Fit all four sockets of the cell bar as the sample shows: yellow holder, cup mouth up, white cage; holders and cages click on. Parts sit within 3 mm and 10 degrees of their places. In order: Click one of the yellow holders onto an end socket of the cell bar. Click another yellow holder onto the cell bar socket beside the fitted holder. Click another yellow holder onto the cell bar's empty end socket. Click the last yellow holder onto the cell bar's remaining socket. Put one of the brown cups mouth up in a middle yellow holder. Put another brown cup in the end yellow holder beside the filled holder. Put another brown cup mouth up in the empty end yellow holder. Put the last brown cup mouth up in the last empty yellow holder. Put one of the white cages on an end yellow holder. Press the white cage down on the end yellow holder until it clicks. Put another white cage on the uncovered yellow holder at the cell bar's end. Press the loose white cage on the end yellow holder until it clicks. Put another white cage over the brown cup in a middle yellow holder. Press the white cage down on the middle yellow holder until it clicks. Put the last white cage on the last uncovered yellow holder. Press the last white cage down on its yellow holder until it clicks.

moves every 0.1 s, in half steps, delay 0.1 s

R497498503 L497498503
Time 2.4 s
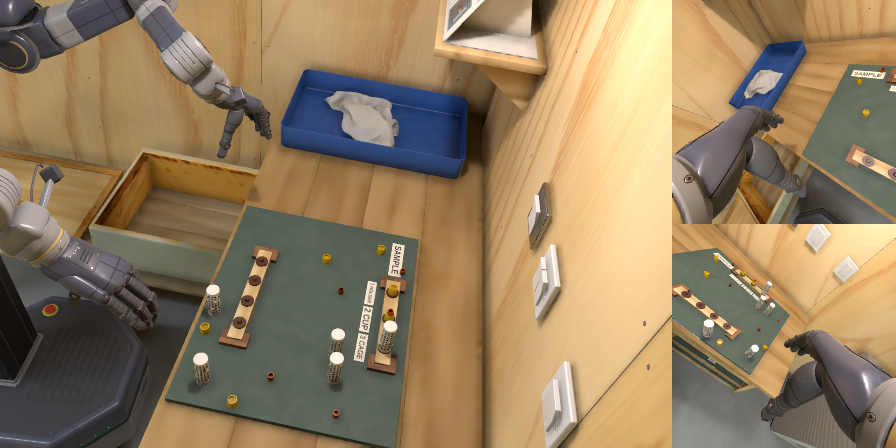C545 R426679387500600500600500492096t515488623i521606624m504606625r487607622l472604602e346678362 L464682493500600491431494428096t515512623i521394624m504394625r487393622l472396602e410634548

R497492503 L497494503
R499480503e503482501 L499480503e501484497
R499464503e501466502 L499464503e501466497
R496452502e503456501 L496454502e501456497
R496446502e504452500 L494448502e499456498
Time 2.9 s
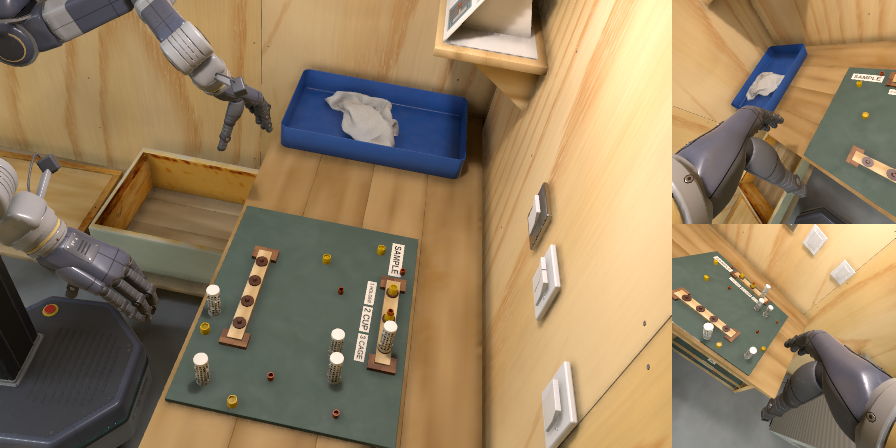C545 R426674387500600500600500492096t515488623i521606624m504606625r487607622l472604602e347674362 L465676493500600491431494428096t515512623i521394624m504394625r487393622l472396602e410630548

R499448503e504452500 L497448503e499458498
R499454503e503456501 L499454503e501460497
R499460503e500460500 L499460503e501460497
R497470503e498468501 L499472503e502464499
Re498484501 L497486503e504482498
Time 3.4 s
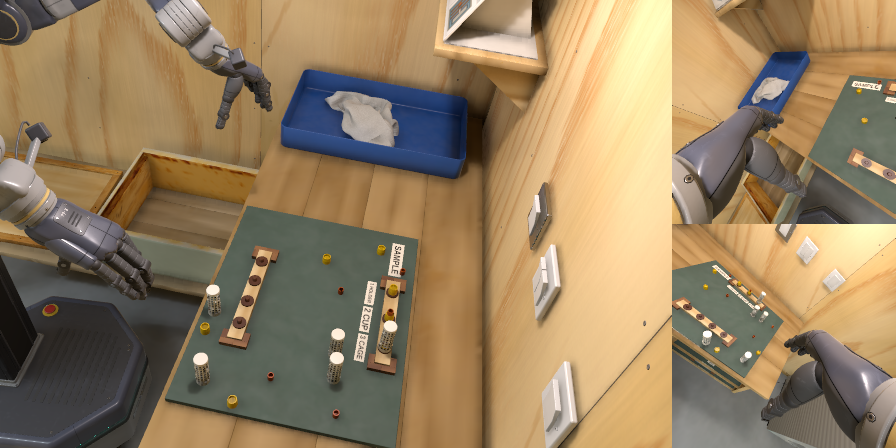C545 R426661387500600500600500492096t515488623i521606624m504606625r487607622l472604602e347661362 L464664493500600491431494428096t515512623i521394624m504394625r487393622l472396602e410617548

Le502498499
hold
R499496503 L499498503
hold
hold
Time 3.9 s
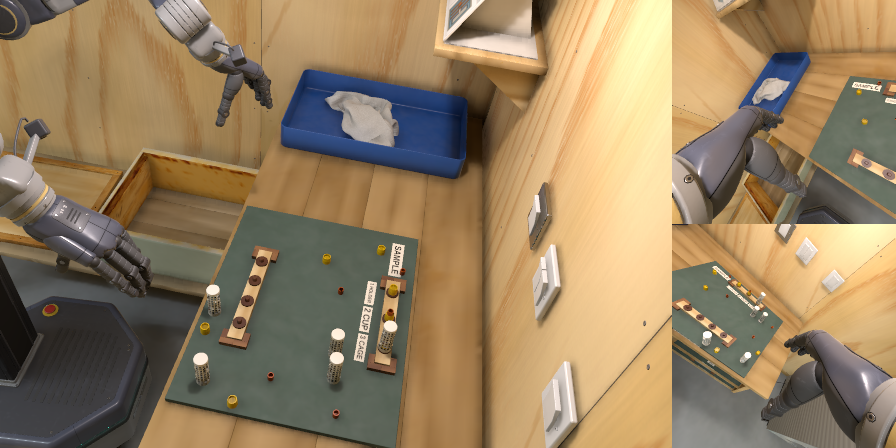C545 R426660387500600500600500492096t515488623i521606624m504606625r487607622l472604602e346659362 L464663493500600491431494428096t515512623i521394624m504394625r487393622l472396602e410615548

Le506514500
Le511528500
Le511530500
hold
hold
hold
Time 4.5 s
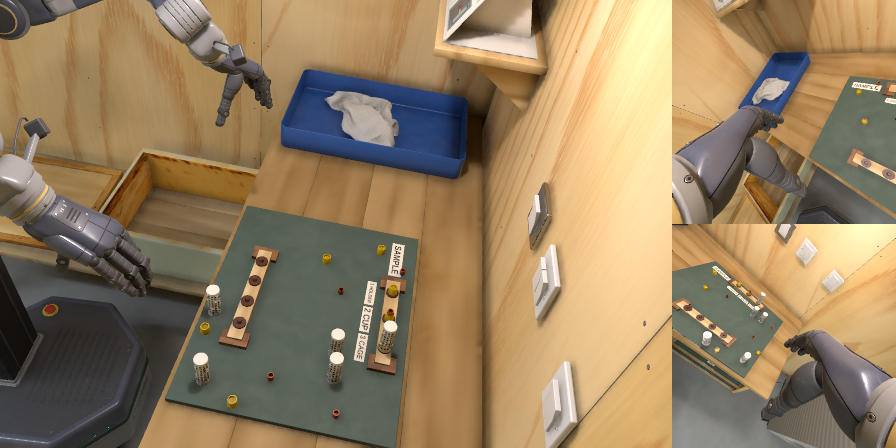C545 R426660387500600500600500492096t515488623i521606624m504606625r487607622l472604602e346659362 L465663493500600491431494428096t515512623i521394624m504394625r487393622l472396602e412619548

B501500500
B506498498
B515495496
B525491494
B534488491
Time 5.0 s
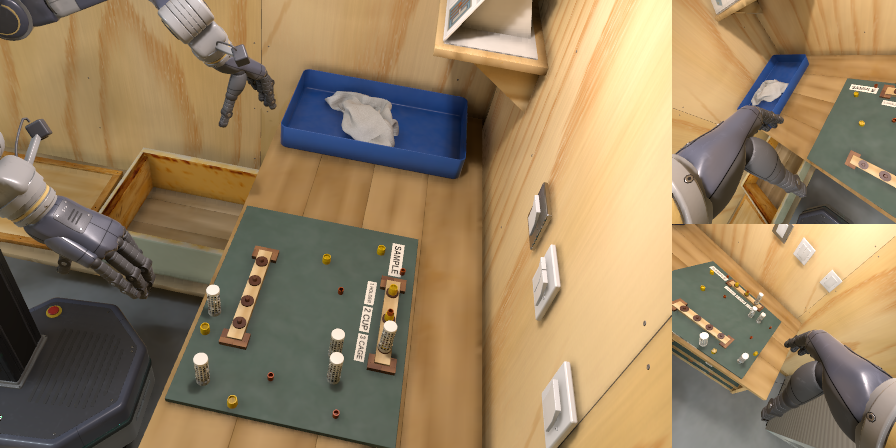C545 R428660385500600500600500491096t515488623i521606624m504606625r487607622l472604602e349659361 L468662491501600491430494428096t515512623i521394624m504394625r487393622l472396602e415619547

B541486489
B545485488
B548484488
B550483487
B550483487
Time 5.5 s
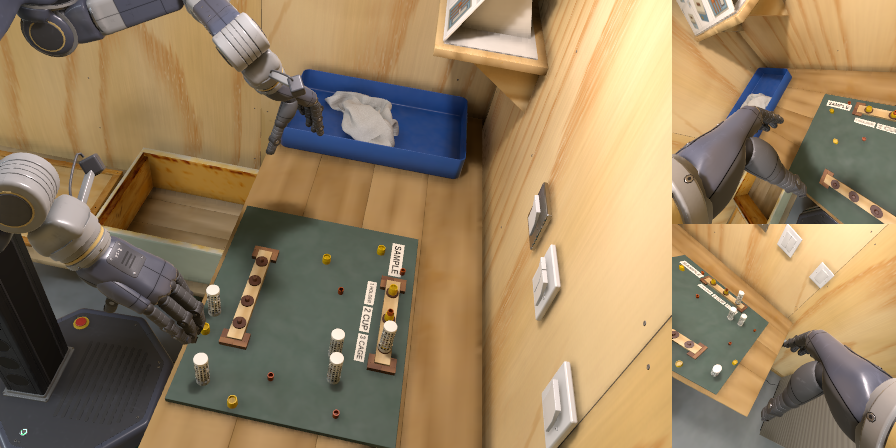C545 R449660368500600500599500486096t515488623i521606624m504606625r487607622l472604602e366659350 L492663472500600491427494432096t515512623i521394624m504394625r487393622l472396602e440619532

B547484487
B543485488
B538487490
B531490492
B522493494
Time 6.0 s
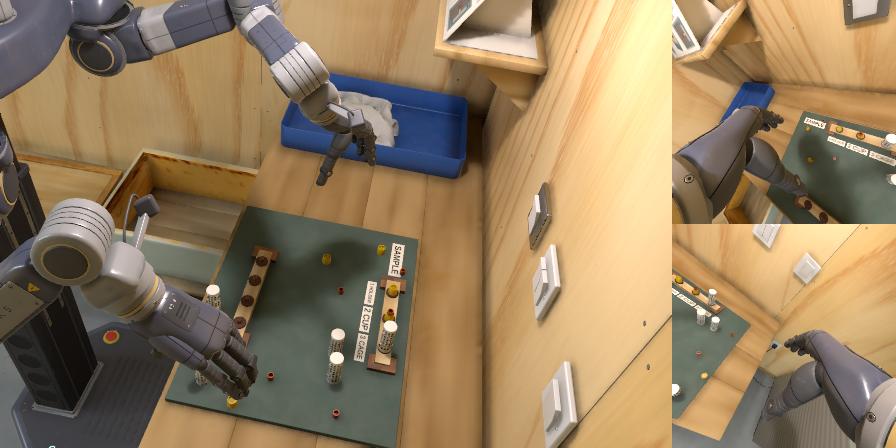C545 R467661352500600501598500482096t515488623i521606624m504606625r487607622l472604602e383659336 L515663454499600492424494435096t515512623i521394624m504394625r487393622l472396602e466619516

B513496497
hold
hold
hold
hold
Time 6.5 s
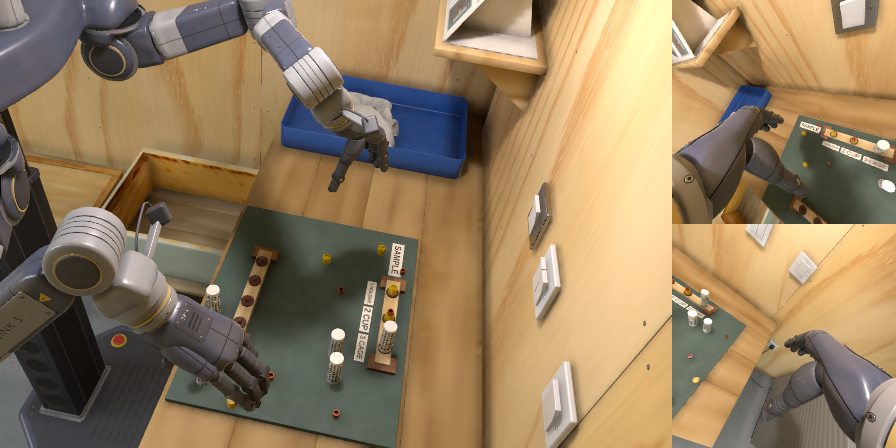C545 R469660349500600500598500481096t515488623i521606624m504606625r487607622l472604602e388659333 L519662451499600491424494435096t515512623i521394624m504394625r487393622l472396602e473619512

hold
hold
hold
hold
hold
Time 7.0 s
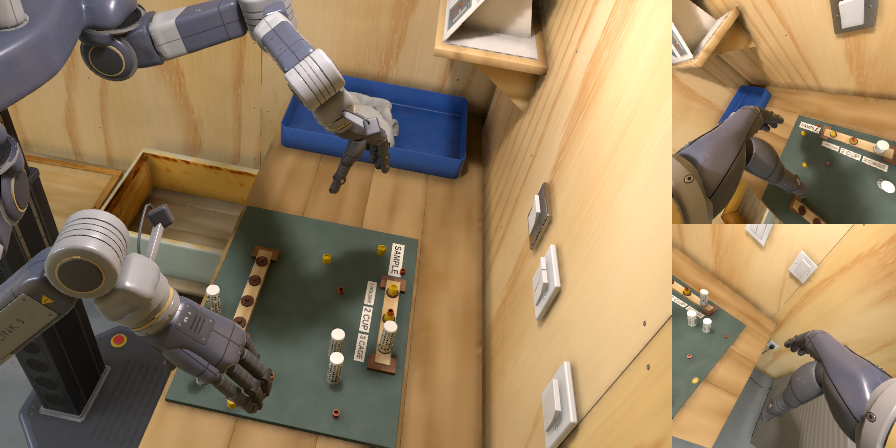C545 R470660349500600500598500481096t515488623i521606624m504606625r487607622l472604602e388659333 L519663450499600491424494435096t515512623i521394624m504394625r487393622l472396602e473619511

hold
hold
Rr500497501
Ri501500500m501500500r500476499l501488505
Ri502500500m502500500r501442481l504457504
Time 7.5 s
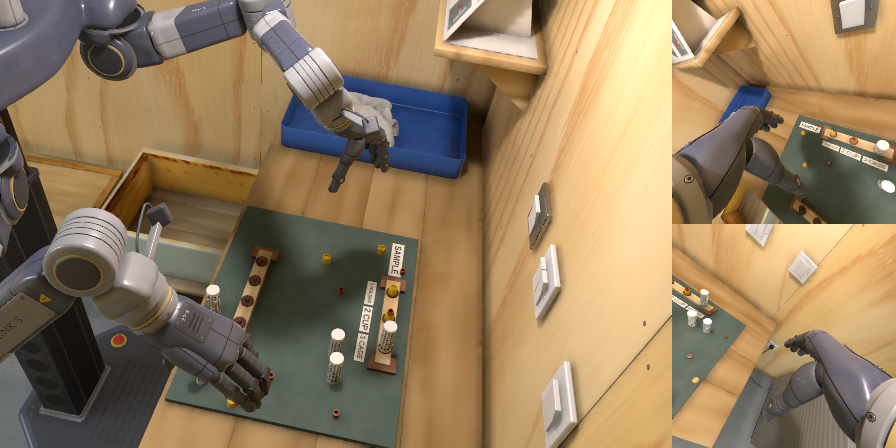C545 R470660349500600500598500481096t515488623i521606624m504606625r487605622l472604602e388659333 L519663451499600491424494435096t515512623i521394624m504394625r487393622l472396602e473619511

R497498504r502440455l507437481
Ri502500500r503461449l506449456
Rr502489464l503477457
Rl500498474
Rr500500495l500501494
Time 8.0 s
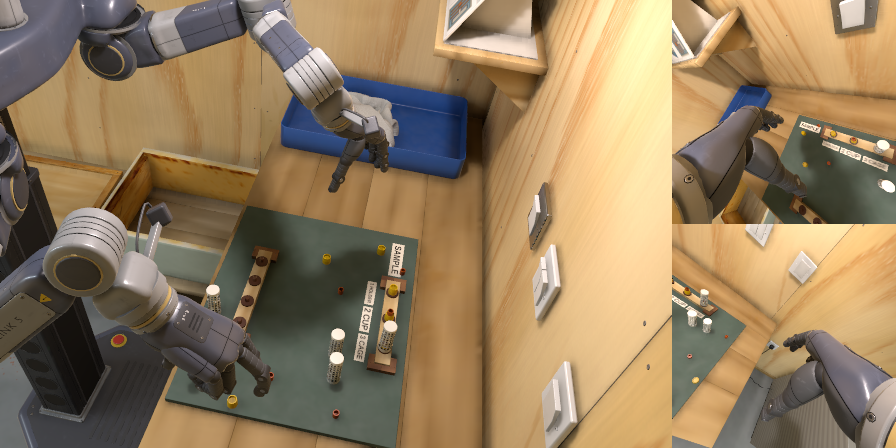C545 R470660349500600500598500481096t515488623i524605624m506606625r490540570l479538565e388659333 L519663451499600491424494435096t515512623i521394624m504394625r487393622l472396602e473619511

Rl501500498
Rr500500498l501500498 Lr500504501
Rr500500499 Li501500500m501500500r500524499l501512505
Li502500500m502500500r501558481l505543504
Lr502560455l507563481
Li502500500r502539451l505551456
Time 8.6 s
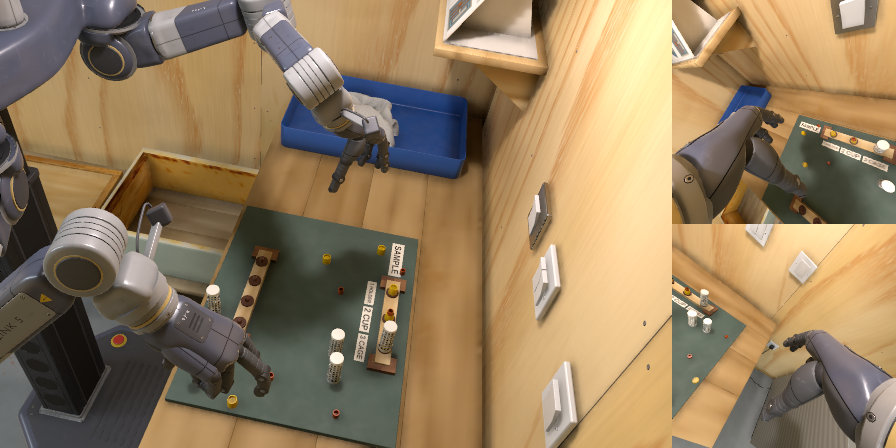C545 R470660349500600500598500481096t515488623i524605624m506606625r490540566l479539560e388659333 L519663451499600491424494435096t515512623i522395624m505394625r487436614l475424609e473619511

Lr502512467l503523457
hold
Ll500499491
R498502505t500505501i500491501m500494500 Lt500495501i500509501m500506500r500499495l500499496
R497516515500496500500t500512501i500485501m500488500 Lt500488501i500515501m500512500
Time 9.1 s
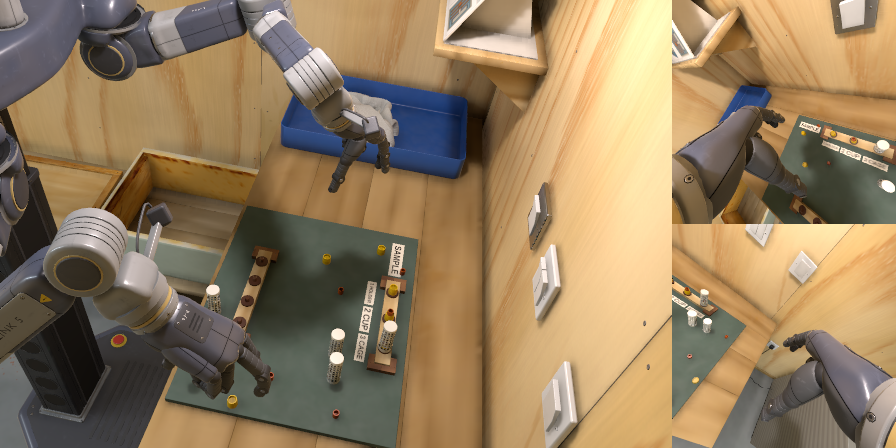C545 R470660349500600500598500481096t515488623i524605624m506606625r490540566l479539560e388659333 L519663451499600491424494435096t515512623i524395624m506394625r490461571l479461561e473619511

R496534527500490500500i500486500m500488500 Li500514500m500512500
R497554536500486500500t500513500i500489500m500488500 Lt500487500i500511500m500512500
R497566545500480500500t500513500i500488500m500488500 Lt500487500i500512500m500512500
R496574552500474500500t500514500i500487500m500488500e485556519 Lt500486500i500513500m500512500
R495578555500472500500t500513500i500488500m501488500e483556523 Lt500487500i500512500m500512500
